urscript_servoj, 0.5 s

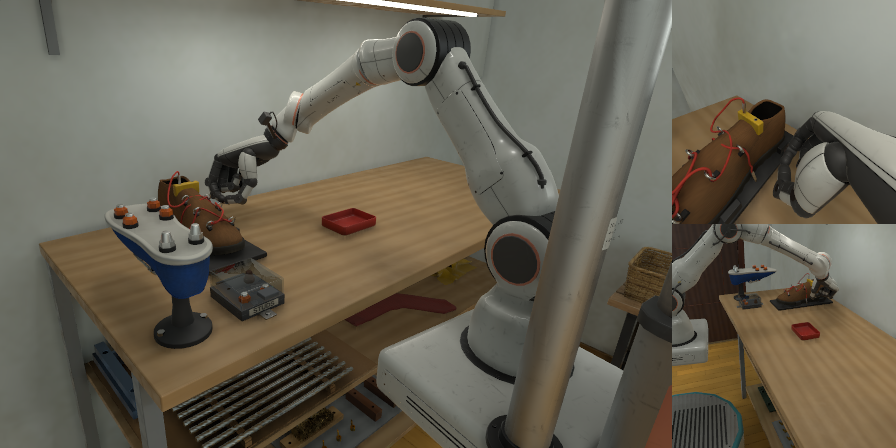R joints -2 38 79 37 55 -62, 752 197 58, -20 39 -90, 89 45 0, 0, tips 24 58 154, 27 77 156, 9 62 95, -14 59 84, -31 57 77. Torso joints 390. Base. Camera -253 597 445, 75 -55 -37, -58 -82 4
servoj([-0.0300, 0.6573, 1.3823, 0.6391, 0.9598, -1.0808])
rq_move(255)
set_thumb([0.024, 0.058, 0.154])
set_index([0.027, 0.077, 0.156])
set_middle([0.009, 0.062, 0.095])
set_ring([-0.014, 0.059, 0.084])
set_little([-0.031, 0.057, 0.077])
set_torso([0.390])
set_base([0.000, 0.000, 0.0000])

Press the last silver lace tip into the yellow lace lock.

servoj([0.0070, 0.6730, 1.4269, 0.7625, 1.0012, -1.1335])
rq_move(245)
set_thumb([0.025, 0.047, 0.155])
set_index([0.026, 0.087, 0.157])
set_middle([0.009, 0.062, 0.100])
set_ring([-0.014, 0.059, 0.091])
set_little([-0.030, 0.056, 0.084])
set_base([0.000, 0.000, 0.0001])
